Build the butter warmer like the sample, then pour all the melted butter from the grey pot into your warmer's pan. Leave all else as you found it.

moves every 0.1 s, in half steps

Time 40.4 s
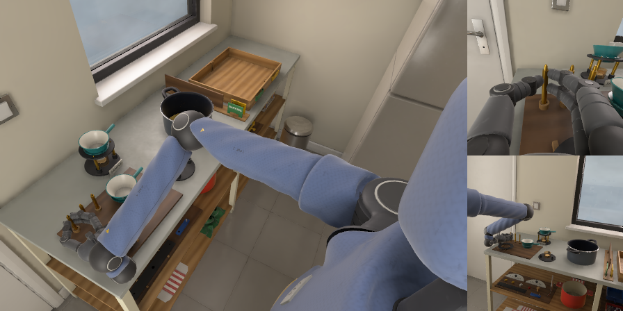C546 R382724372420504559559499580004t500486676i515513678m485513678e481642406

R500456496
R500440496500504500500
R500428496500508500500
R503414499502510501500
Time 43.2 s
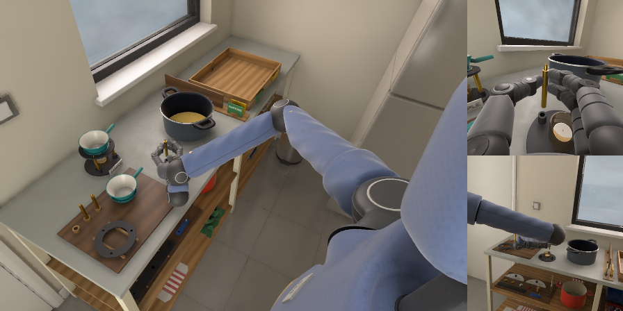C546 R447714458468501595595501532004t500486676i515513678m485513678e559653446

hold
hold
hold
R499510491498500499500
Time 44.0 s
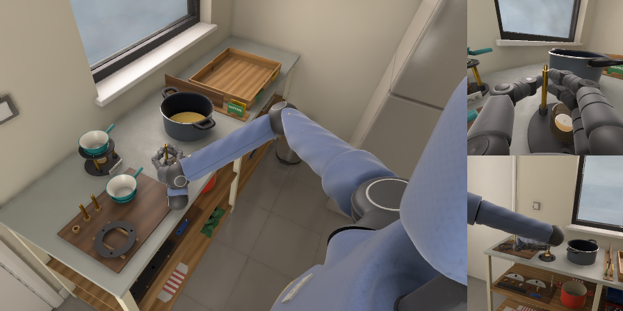C546 R447719457468504595595502532004t500486676i515513678m485513678e558656446

R500500500
R497500501
R497500501
R500500500
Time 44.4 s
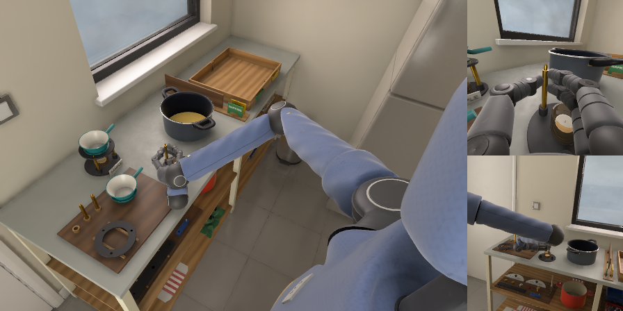C546 R446719458468504595595502532004t500486676i515513678m485513678e557655446

R500502500
R500504500
R500506496
hold
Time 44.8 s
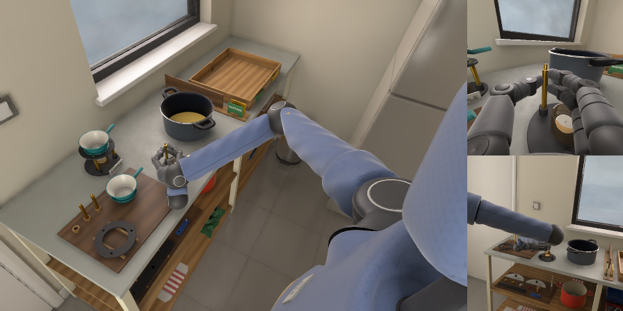C546 R446720458468504595595502532004t500486676i515513678m485513678e557655445

R501506496
hold
hold
R501498496
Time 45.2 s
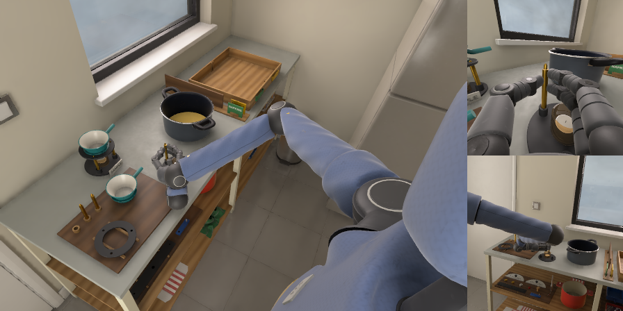C546 R446720458468504595595502532004t500486676i515513677m485513678e557655445

R501492496
R500488496
R500484496
Rt500515492i500487494m500486494
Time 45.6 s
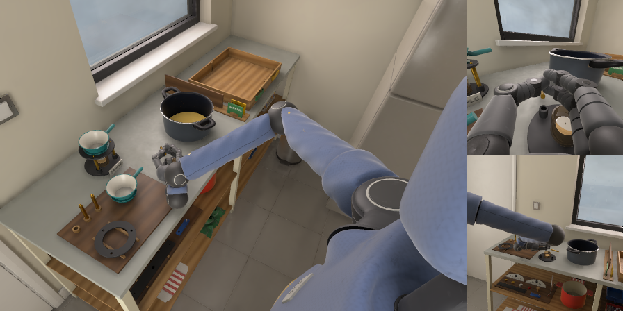C546 R446718458468504595595502532000t500497671i515506675m485506674e558655446

Rt500493505i500504503m500504503
Rt500494505i500502503m500502503
Rt500496504i500501503m500500503
Rt500502499i500498499m500498499
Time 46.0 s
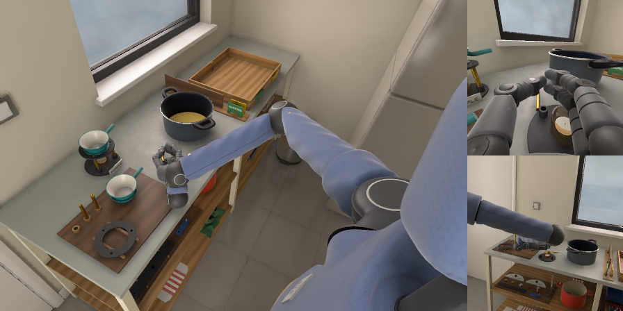C546 R446718458468504595595502532000t500492676i515508678m485507678e558655446

Rt500515493i500489495m500489495
Rt500524487i500481491m500481491
Rt500520489i500484493m500484493
Rt500513493i500489495m500489495
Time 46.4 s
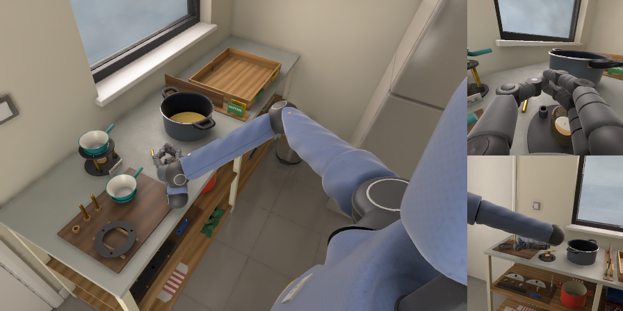C546 R446718458468504595595502532000t500496674i515505676m485505677e558655446

Rt500507497i500495498m500494498
Rt500501499i500499500m500499500
Rt500498501i500502501m500502501
Rt500498500
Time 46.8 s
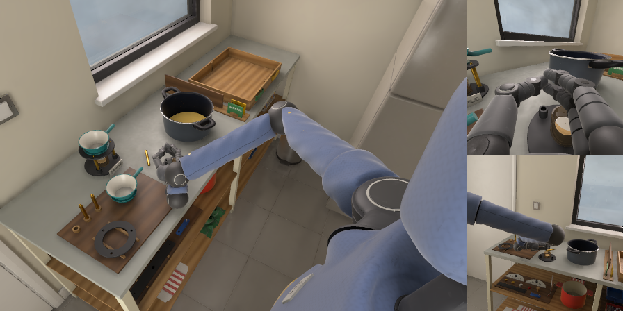C546 R446718458468504595595502532000t500494675i515506677m485506678e558655446

Rm500501500
hold
hold
hold
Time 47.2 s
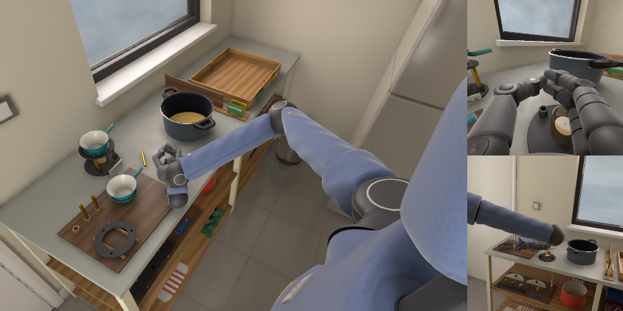C546 R446718458468504595595502532000t500493675i515507677m485507677e558655446

Rt500501500
hold
Ri500499500m500499500
hold
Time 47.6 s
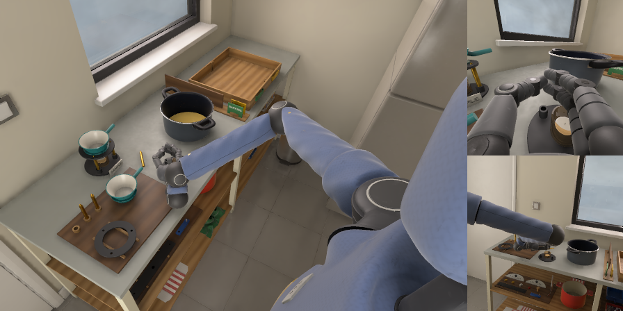C546 R446718458468504595595502532000t500493675i515507677m485507678e558655446

Rt500501500
hold
Rt500499501i500502500m500501500
Rt500483507i500516506m500514505
Rt500452510i500544509m500544509
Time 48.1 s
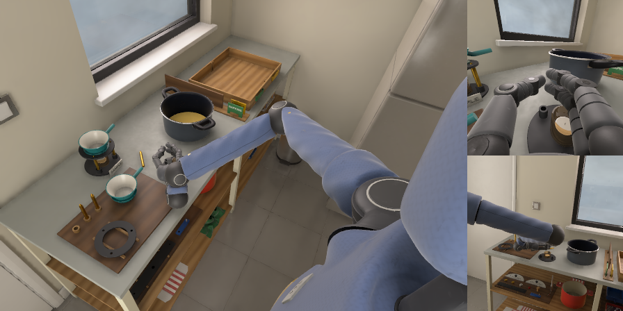C546 R446718458468504595595502532009t500484680i515516681m485514681e558655446

Rt500436505i500570503m500571503
Rt500437495
Rt500464493i500535494m500535494
Rt500479493i500521493m500521493
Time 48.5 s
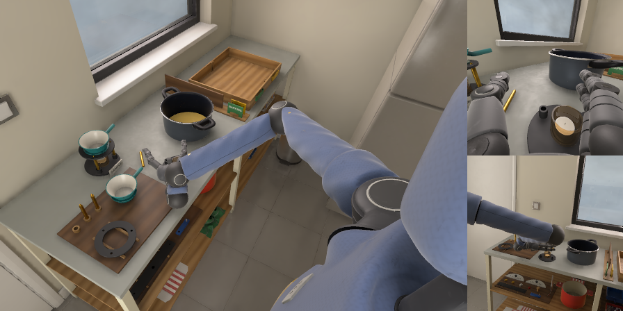C546 R446718458468504595595502532141t500416680i515580682m485580682e558655446

Rt500490496
hold
Rt500496499
R499496497498498499500t500508500i500493500m500492500
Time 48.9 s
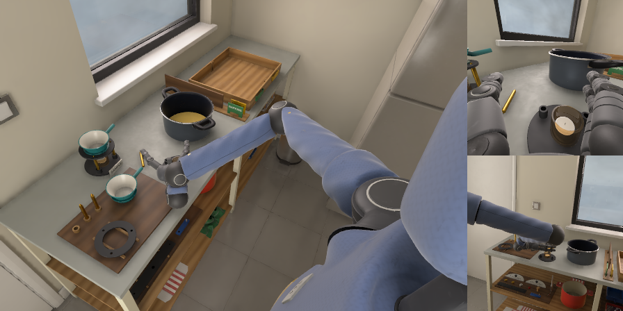C546 R446718458468504595595502532152t500408677i515590678m485589678e558655446

R491498501491496494500t500512500i500488500m500488500
R485498505484492492500t500511500i500489500m500489500
R481500505478490489500t500509499i500490499m500490499
R481498505478490489500t500507499i500490499m500489499
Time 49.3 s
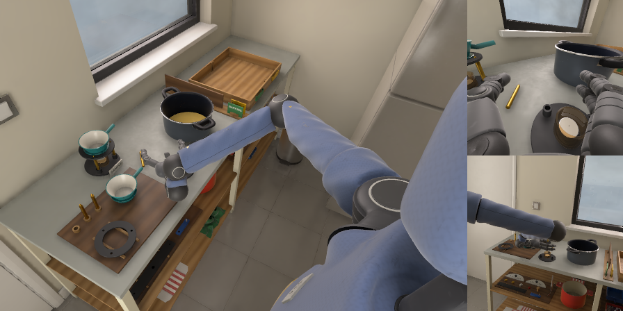C546 R443719459463518591593500538128t500423677i515574678m485573678e557649448

R482500502480492490500t500506500i500489500m500489500
R484498502482492491500t500506500i500488500m500488500
R487500501484494492500t500507500i500488500m500487500e445388513
R487496501484494492500t500508500i500488500m500488500e451376504
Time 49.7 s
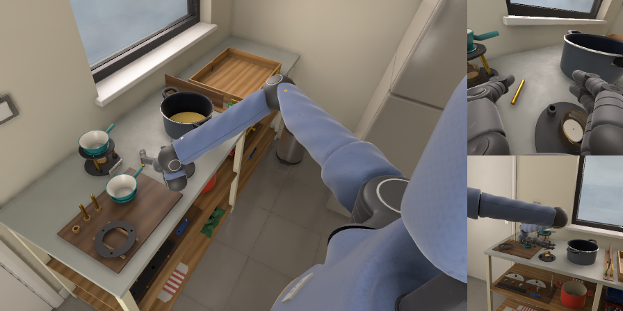C546 R439720461459531586590499543105t500431677i515560678m485558678e550632450

R489498500484494492500t500509500i500488500m500488500e460384504
R490494503484496492500t500509500i500488499m500488497e468400498
R486496503480494490500t500509500i500488494m500488492e481400499
R479498505477492489500t500509500i500488488m500487486e504418500
